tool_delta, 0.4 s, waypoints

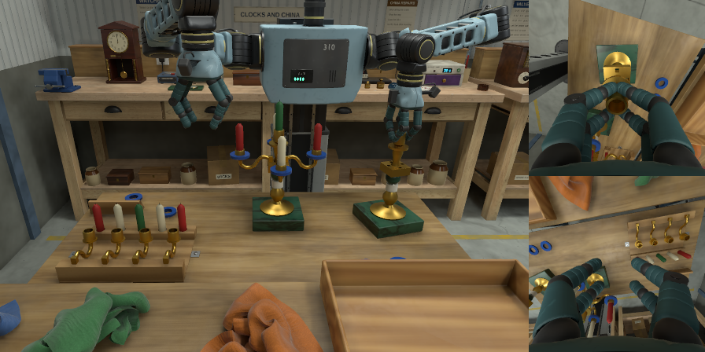R -122 207 727, 0 100 0, -99 0 14, 38, tips 18 -27 131, 19 27 131, -19 27 131, -19 -26 131. L 360 309 938, 0 100 1, 25 1 -97, 0, tips 19 6 130, 19 -7 130, -19 -6 130, -19 6 130. Base. Camera 574, 0 42 91, 100 -1 0

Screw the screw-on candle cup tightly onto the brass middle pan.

R500500500500500500500t500500500i500501500m500500500r500500500 L501500499499501617500t499492496i500514493m500514493r500486493 B500500500
